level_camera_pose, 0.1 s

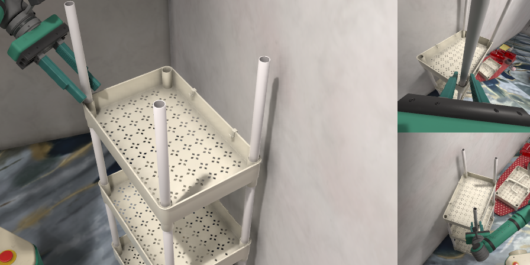R -239 709 854, 68 61 -41, -51 0 -86, 37. Camera 1368, 0 70 71, 100 0 0
R440677464568561459449500414037

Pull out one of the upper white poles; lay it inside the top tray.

R440677463568560458447500415037
